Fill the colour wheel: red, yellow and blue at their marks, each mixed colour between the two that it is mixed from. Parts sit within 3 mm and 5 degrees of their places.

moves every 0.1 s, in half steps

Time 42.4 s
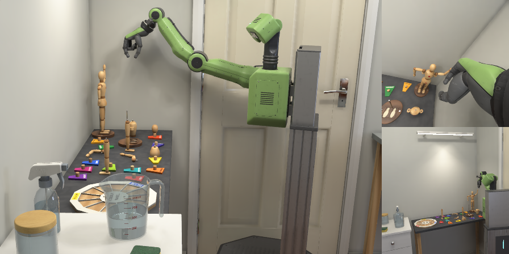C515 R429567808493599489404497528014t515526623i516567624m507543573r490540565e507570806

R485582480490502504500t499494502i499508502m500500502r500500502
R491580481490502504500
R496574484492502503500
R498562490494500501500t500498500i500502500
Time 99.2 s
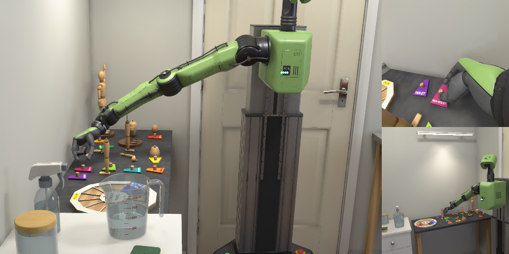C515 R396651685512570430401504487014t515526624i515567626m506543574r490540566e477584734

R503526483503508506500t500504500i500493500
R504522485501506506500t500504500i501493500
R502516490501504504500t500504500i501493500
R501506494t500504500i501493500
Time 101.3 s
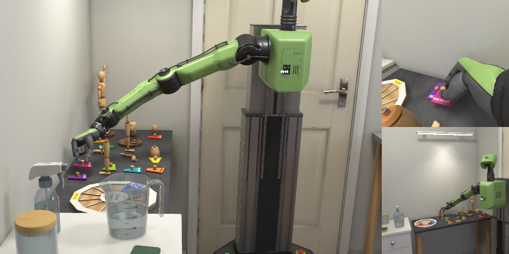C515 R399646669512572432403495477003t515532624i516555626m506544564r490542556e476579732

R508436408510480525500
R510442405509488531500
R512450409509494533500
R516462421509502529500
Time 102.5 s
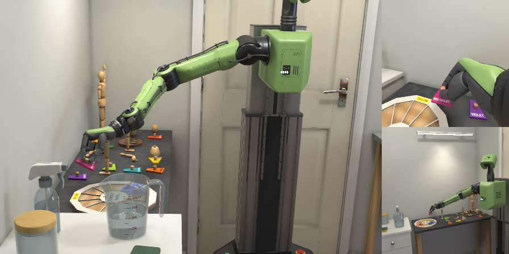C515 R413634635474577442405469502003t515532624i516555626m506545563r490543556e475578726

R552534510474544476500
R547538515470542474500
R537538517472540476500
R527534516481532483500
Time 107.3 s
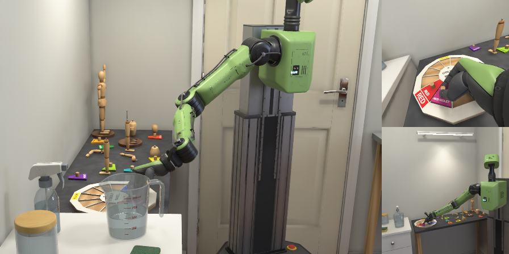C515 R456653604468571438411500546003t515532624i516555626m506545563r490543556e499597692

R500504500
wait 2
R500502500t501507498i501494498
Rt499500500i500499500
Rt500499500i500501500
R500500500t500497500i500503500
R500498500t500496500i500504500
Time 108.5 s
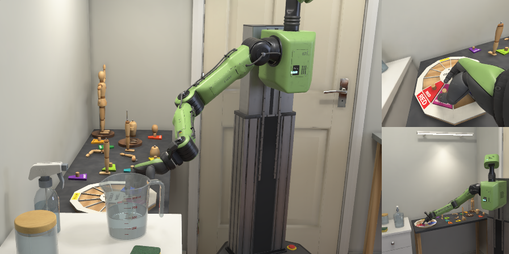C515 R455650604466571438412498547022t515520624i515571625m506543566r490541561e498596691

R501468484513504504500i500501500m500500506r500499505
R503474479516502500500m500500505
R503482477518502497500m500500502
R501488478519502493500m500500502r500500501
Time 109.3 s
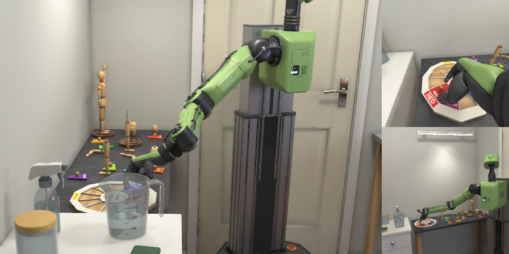C515 R457644595471587460412492547022t515521624i515572625m506543574r490540566e507594675

R503498483513496490500
R504500487509496491500
R503500491507498493500
hold
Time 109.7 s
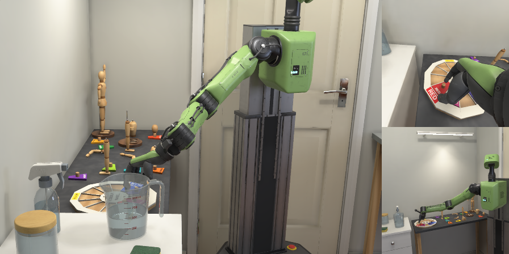C515 R457644593479592467410495544022t515521624i515572625m506543574r490540566e511592669

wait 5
R500498500
hold
hold
hold
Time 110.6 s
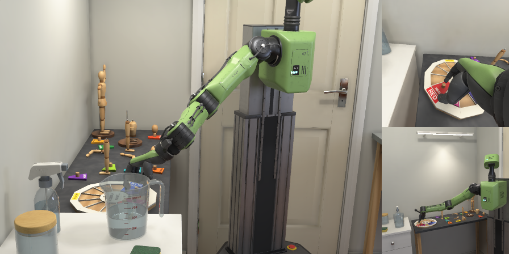C515 R457644593479592467410495544022t515521624i515572625m506543574r490540566e511592669

B502500497
B507500488
B514500475
B522499461
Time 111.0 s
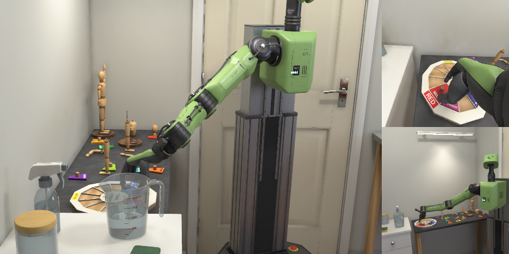C515 R453643595478592468412495547022t515521624i515572625m506543574r490540566e509592669

R498502500 B528499450
B534498441
R498500500 B538498434
R498500500500500500500 B541497429
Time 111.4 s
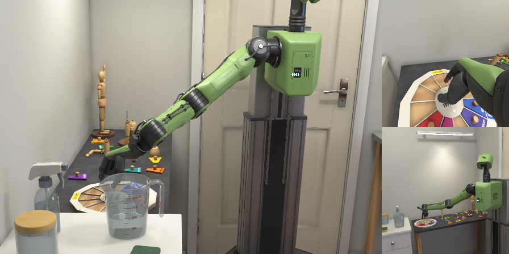C515 R431643609472592472421495562022t515521624i515572625m506543574r490540566e500592672

B542497427
B542497426
B541497429
B539497433
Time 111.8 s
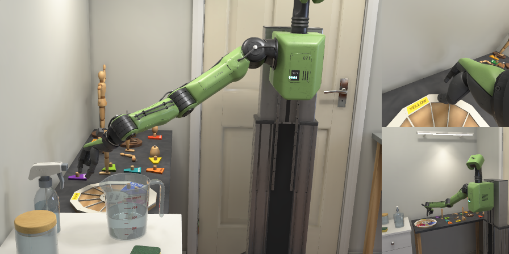C515 R408644632467592479437495578022t515521624i515572625m506543574r490540566e489592677

B535498440
B529498450
R502498500 B523499460
B516499472
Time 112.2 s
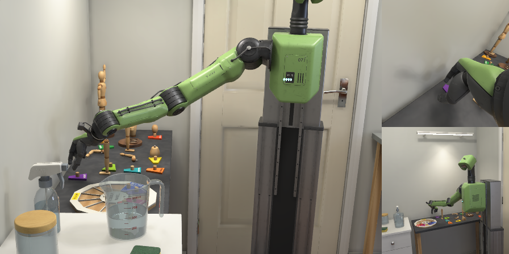C515 R395644650464592485451495587022t515521624i515572625m506543574r490540566e482592683

R504498499 B509499484
R504498497 B503499492
B500499488
B499499475
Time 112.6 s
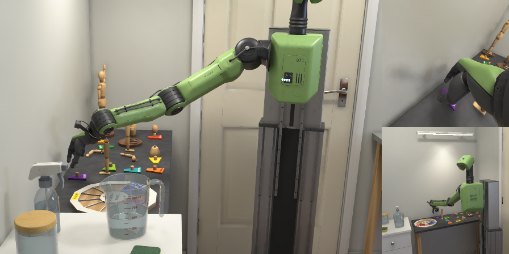C515 R393644655463592486454495589022t515521624i515572625m506543574r490540566e481592685

R499500504 B500499460
B500499448
R499500504 B500499439
B500499432
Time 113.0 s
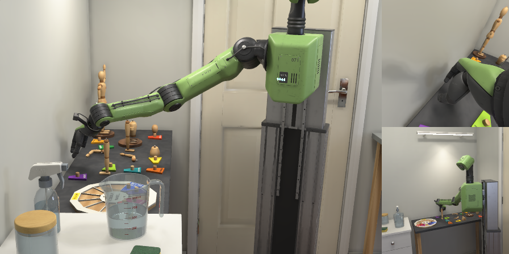C515 R388644687462592492468495594022t515521624i515572625m506543574r490540566e480592703

B500499428
R500500500 B500499427
R500500500 B500499428
B499499431
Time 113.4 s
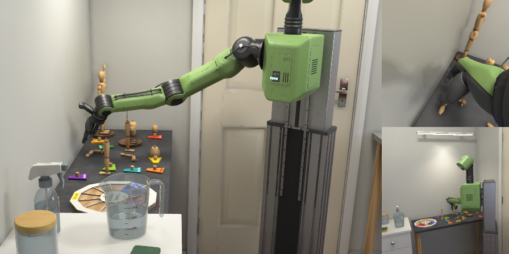C515 R390644734461592500489495599022t515521624i515572625m506543574r490540566e483592728

B499499438
B500499447
B500499458
R499500496 B499499472
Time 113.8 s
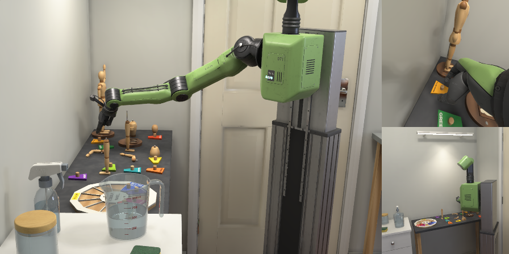C515 R398644768461592507506495600022t515521624i515572625m506543574r490540566e489592747

B499499485
R501498496
R501498496
hold
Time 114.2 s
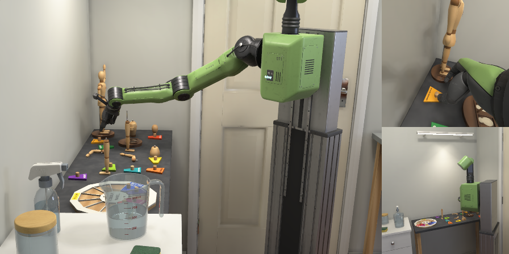C515 R400644773462592508508495600022t515521624i515572625m506543574r490540566e490592750

hold
hold
R499510504498500500500 B500500500
R495520507496498501500
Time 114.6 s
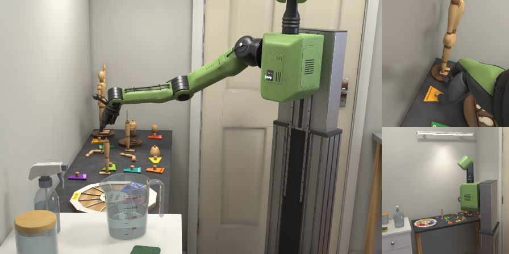C515 R400644773461592507508496600022t515521624i515572625m506543574r490540566e490592750

R495522507
R497518507496498501500
R499510504498500500500
hold
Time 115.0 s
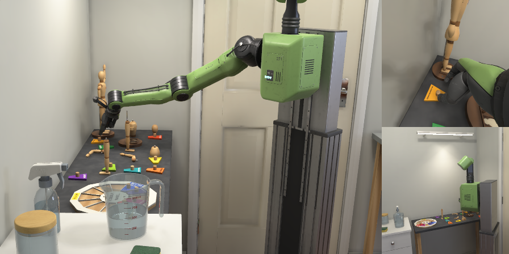C515 R399648775461592505507498600022t515521624i515572625m506543574r490540566e489592748

hold
R496512499498496502500t500505500i500495500
R492524499497492505500
R490528500497492505500t500505500
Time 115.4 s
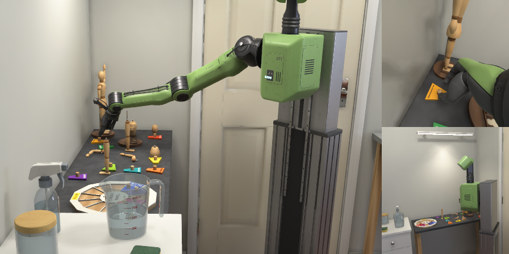C515 R398651774460591503505499600017t515524624i515569625m506543574r490540566e489592748

R490528502497492505500t500504500i500495500
R492522501496494503500t500504500
R496516499496496501500t499504500i500495500
R498508498t499504500i500495500
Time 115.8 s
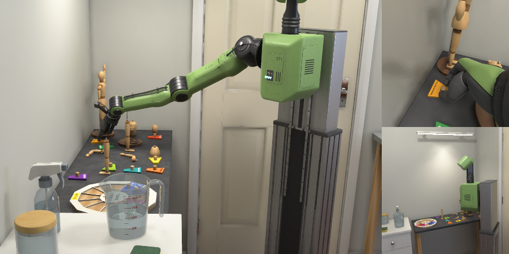C515 R396656774458591498500503600009t515529624i515564625m506543574r490540566e488592745

Rt499504500i500495500
Rt500504500i500495500
Rt501505500i501495500
Rt500501500i500498500
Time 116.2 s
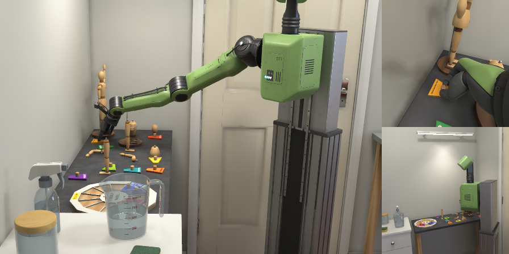C515 R396656774458591497500503600003t515533625i516559626m506543574r490540566e488592745

Rt501505498i501495498r500500499
R500498500t501510496i502490496m500500497r500500497
R500486500502502500500t501513495i502487495
R502470500504504499500t501512496i502488496m500500497r500500497
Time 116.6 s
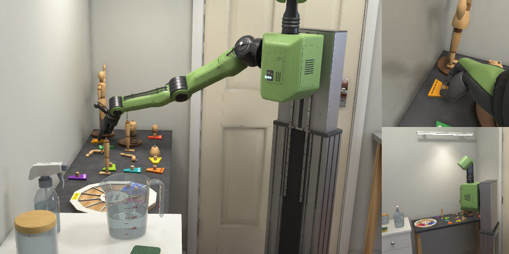C515 R396655774458591498500502600002t515534624i516558625m506543572r490540564e488592746

R505456495506508499500m500500497r500500497
R511446490506512499500m500500497
R518444483506518497500m500500497r500500497
R525446480504522497500
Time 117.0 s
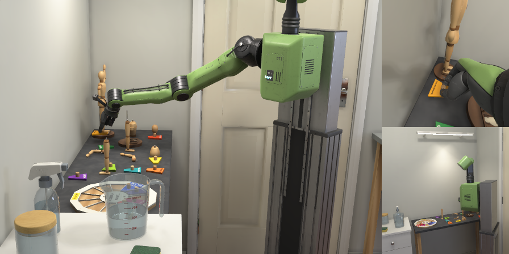C515 R398644772459591506509498600001t515534624i516558625m506544568r490540560e490592749

R533450477502524500500m500500497r500501497
R535456476502524502500
R529468479502520502500
R522480486500514500500m500500497r500501498
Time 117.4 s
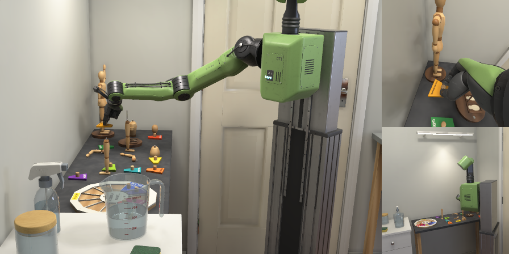C515 R405635768460591514526496596002t515534624i516558625m507544566r490541558e491592751

R513490492500508500500
hold
Rm500501499r500501499
hold
hold
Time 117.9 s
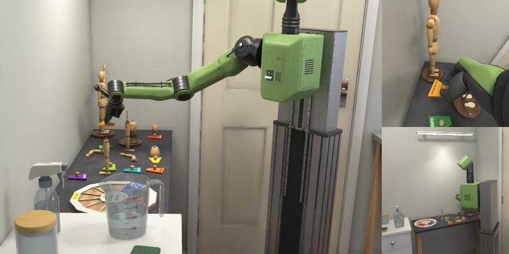C515 R407634767460590516530496595002t515534624i516558625m507544563r490543555e491592751

B500500506
B500500515
B500500527
R501500496 B500500538
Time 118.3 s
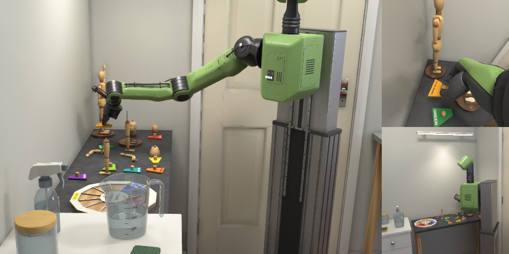C515 R404634759460591514525496597002t515534624i516558625m507545563r490543555e489592746

B500500548
R502498498 B500500556
R500498498 B500500563
B500500569
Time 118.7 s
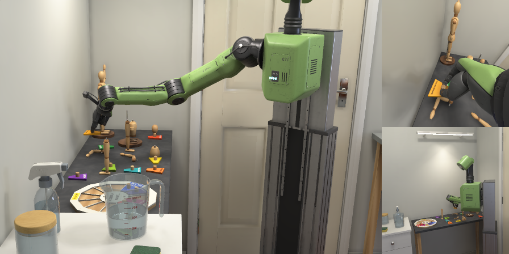C515 R397634726458591507509497600002t515534624i516558625m507545563r490543555e483592727

B500500573
B501500576
R502498498 B501500578
B500500579
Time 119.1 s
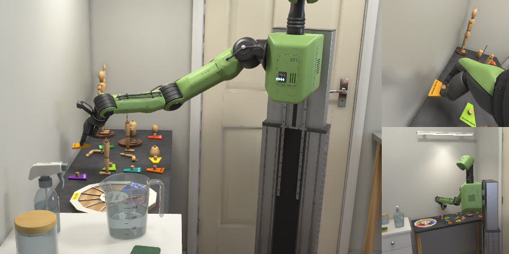C515 R397634679458591497486497599002t515534624i516558625m507545563r490543555e480592700

Rt502512497 B500500577
B501500573
B501500568
R500500500 B500500562
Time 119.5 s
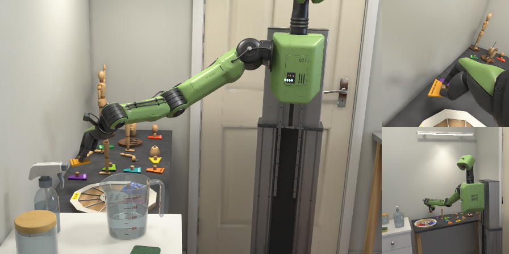C515 R408633634459591488464497593002t515534624i516558625m507545563r490543555e483592674

B500500554
B500500546
R498500502 B500500536
B501500525
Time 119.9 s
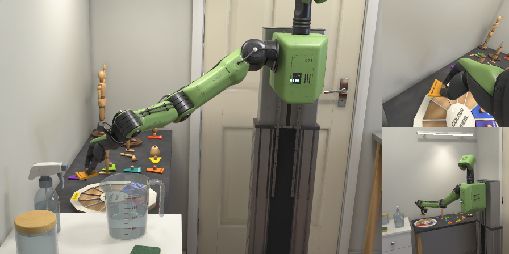C515 R419634607461591482451496587002t515534624i516558625m507545563r490543555e489592657

B501500514
R498500502
hold
hold
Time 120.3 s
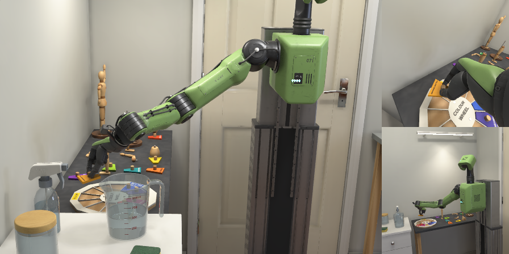C515 R421634603462591481449496586002t515534624i516558625m507545563r490543555e490592655

R500498498
hold
hold
hold
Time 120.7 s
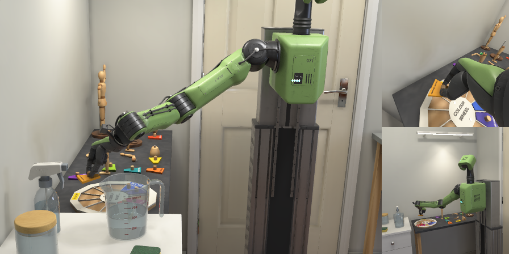C515 R421634603462591481449496586002t515534624i516558625m507545563r490543555e490592654

R502518500498498500500
R502540498498498498500
R502558498495498497500
R502564498493496497500
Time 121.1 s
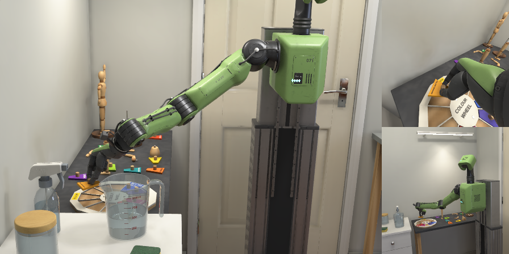C515 R421641603463591479448499585002t515534624i516558625m507545563r490543555e491594654

R502554500
R500536500496498499500
R500518500
hold
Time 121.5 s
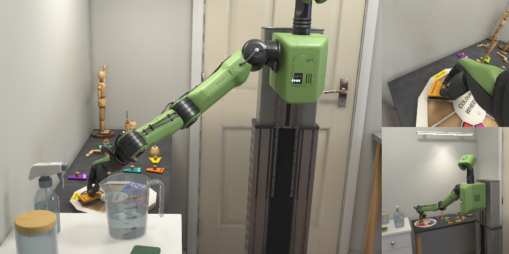C515 R422650603465590476446502584002t515534624i516558625m507545563r490543555e493597654

hold
R502504500498504498500
R502508500496508499500
R502510500
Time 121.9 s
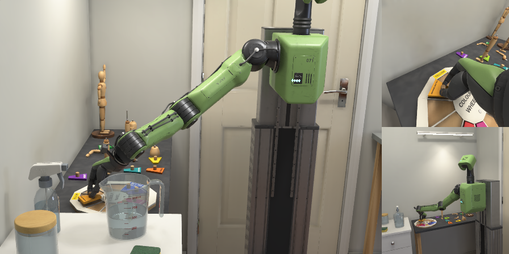C515 R422651603465590476449503586002t515534624i516558625m507545563r490543555e494596653

R500510500
R500512500498500498500
R500510500
hold
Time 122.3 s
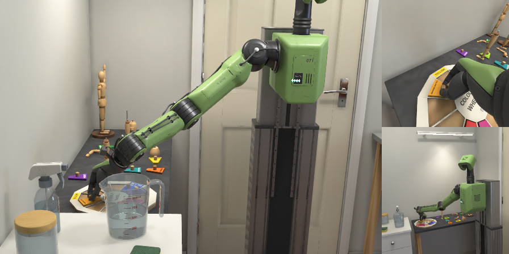C515 R422654602465590474450505586002t515534624i516558625m507545563r490543555e494597652

hold
hold
R500502502t501506498i500494498
Rt500499500i500499500
R500500500t500499500i500502500
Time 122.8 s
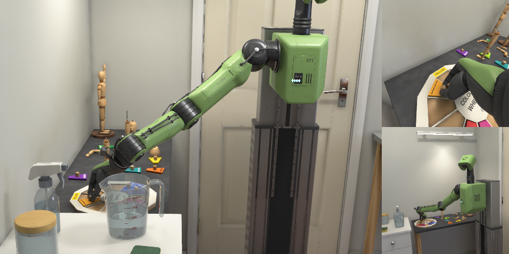C515 R422654603465590474449505586003t515533624i516558625m507545563r490543555e494597652

Rt500498500i500503500
R500496500t500497500i500504500
R498492498500498502500t500493500i499508500m500500502r500499503
R484484488493492507500t500490500i499511500m500497504r500498506
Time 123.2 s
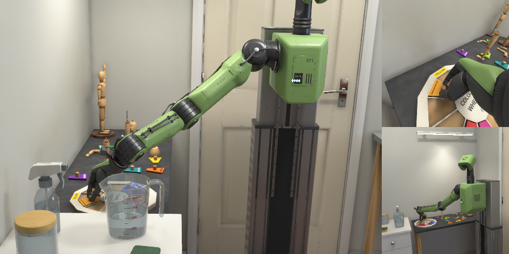C515 R421653602465590474449505586010t515529624i516563626m507545563r490543556e494597652

R468476477488482516500m500499507r500497506
R459470472485466523500m500500506r500499506
R457472472488454526500m500501506r500500505
R458478480492450528500m500500505
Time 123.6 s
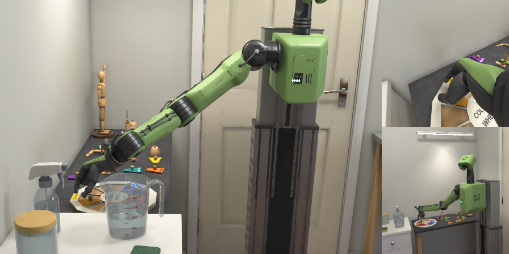C515 R413647596460581458430503571021t515522624i515572626m507543571r490540564e490596660

R462484492496450525500m500500502r500500502
R466488503502450524500m499500502
R467490511505452521500
R472490516507452519500
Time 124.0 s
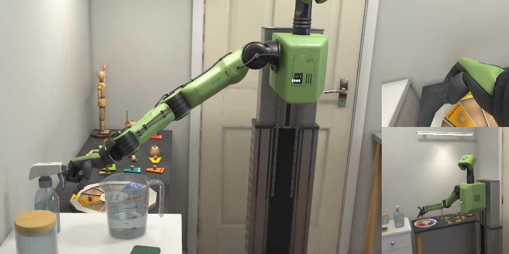C515 R405644596465575444409488540021t515521624i515572626m506543574r490540566e485593672

R475488522507452519500
R480488525508454515500
R484490527510456513500
R490490530512456510500
